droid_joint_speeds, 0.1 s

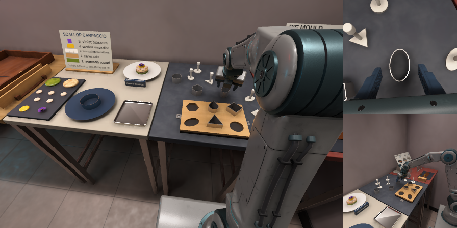R joints -12 13 -14 106 -9 32 23, 615 -31 62, 49 -14 -86, -29 -96 0, 61. Torso joints 353. Base. Camera 3 160 485, 68 8 -72, 12 -99 0

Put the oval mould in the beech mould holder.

[0.06, 0.24, 0.02, -0.04, 0.06, -0.20, -0.03, 0.44, -0.001, 0.000, 0.000, 0.00]
